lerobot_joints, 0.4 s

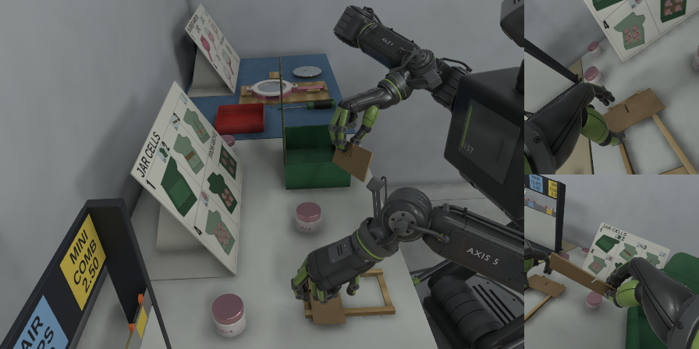R joints 124 26 -91 126 60 -87 118, 442 3 1011, 42 29 -86, 91 -19 38, 0, tips 15 41 124, 24 54 125, 6 55 125, -10 43 56, -22 42 51. L joints 91 54 -78 96 76 -68 33, 565 236 866, -1 -8 -100, -98 21 0, 66, tips 15 -6 125, 24 -87 126, 6 -87 126, -9 -40 66, -22 -40 59. Torso joints 234. Base. Camera 749 700 1453, -15 -82 -56, -97 22 -7
{"right_j1.pos": 123.8, "right_j2.pos": 26.2, "right_j3.pos": -91.2, "right_j4.pos": 125.5, "right_j5.pos": 60.0, "right_j6.pos": -86.7, "right_j7.pos": 117.9, "right_grip.pos": 0, "right_thumb_x.pos": 15.1, "right_thumb_y.pos": 41.2, "right_thumb_z.pos": 124.2, "right_index_x.pos": 23.9, "right_index_y.pos": 54.3, "right_index_z.pos": 125.4, "right_middle_x.pos": 5.7, "right_middle_y.pos": 55.1, "right_middle_z.pos": 124.8, "right_ring_x.pos": -9.9, "right_ring_y.pos": 43.0, "right_ring_z.pos": 55.9, "right_little_x.pos": -21.8, "right_little_y.pos": 41.9, "right_little_z.pos": 50.8, "left_j1.pos": 90.6, "left_j2.pos": 54.0, "left_j3.pos": -78.3, "left_j4.pos": 96.0, "left_j5.pos": 76.1, "left_j6.pos": -67.9, "left_j7.pos": 33.0, "left_grip.pos": 69, "left_thumb_x.pos": 14.9, "left_thumb_y.pos": -6.3, "left_thumb_z.pos": 124.7, "left_index_x.pos": 24.1, "left_index_y.pos": -87.3, "left_index_z.pos": 125.7, "left_middle_x.pos": 6.1, "left_middle_y.pos": -87.1, "left_middle_z.pos": 125.6, "left_ring_x.pos": -9.5, "left_ring_y.pos": -39.9, "left_ring_z.pos": 66.0, "left_little_x.pos": -21.6, "left_little_y.pos": -39.5, "left_little_z.pos": 59.0, "t1.pos": 233.9, "forward.pos": 0.0, "left.pos": 0.0, "turn_left.pos": 0.0}

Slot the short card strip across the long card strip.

{"right_j1.pos": 124.0, "right_j2.pos": 24.4, "right_j3.pos": -91.4, "right_j4.pos": 125.6, "right_j5.pos": 59.9, "right_j6.pos": -89.6, "right_j7.pos": 121.3, "right_grip.pos": 0, "right_thumb_x.pos": 15.0, "right_thumb_y.pos": 52.2, "right_thumb_z.pos": 120.2, "right_index_x.pos": 22.2, "right_index_y.pos": 48.4, "right_index_z.pos": 122.8, "right_middle_x.pos": 5.8, "right_middle_y.pos": 49.8, "right_middle_z.pos": 122.4, "right_ring_x.pos": -10.0, "right_ring_y.pos": 43.2, "right_ring_z.pos": 55.8, "right_little_x.pos": -21.1, "right_little_y.pos": 41.1, "right_little_z.pos": 51.4, "left_j1.pos": 90.6, "left_j2.pos": 54.0, "left_j3.pos": -78.3, "left_j4.pos": 96.0, "left_j5.pos": 76.1, "left_j6.pos": -67.8, "left_j7.pos": 32.8, "left_grip.pos": 69, "left_thumb_x.pos": 15.0, "left_thumb_y.pos": -5.9, "left_thumb_z.pos": 124.7, "left_index_x.pos": 24.0, "left_index_y.pos": -87.8, "left_index_z.pos": 125.6, "left_middle_x.pos": 6.0, "left_middle_y.pos": -87.3, "left_middle_z.pos": 125.7, "left_ring_x.pos": -9.5, "left_ring_y.pos": -39.9, "left_ring_z.pos": 66.1, "left_little_x.pos": -21.4, "left_little_y.pos": -39.3, "left_little_z.pos": 58.4, "t1.pos": 233.9, "forward.pos": 0.2, "left.pos": 0.1, "turn_left.pos": 0.0}
